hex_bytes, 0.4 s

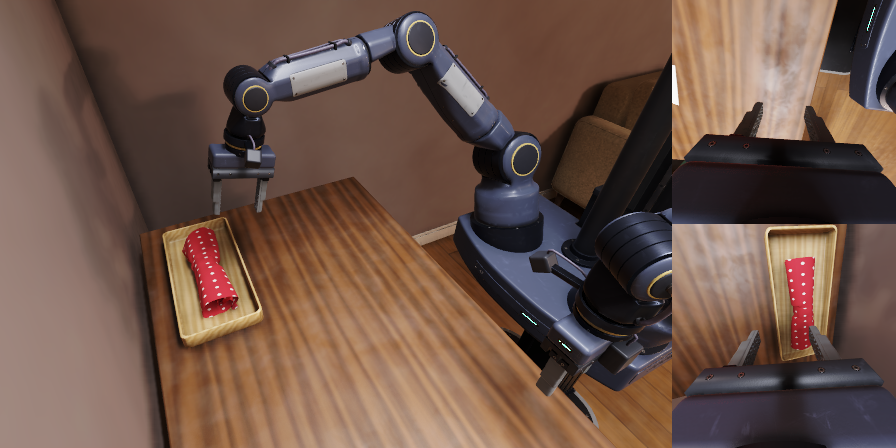R -193 450 607, -22 97 -10, -88 -24 -41, 70. L 310 495 282, 0 100 0, 89 0 46, 60. Base. Camera 1463, 0 63 77, 100 0 0

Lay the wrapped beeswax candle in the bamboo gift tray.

done
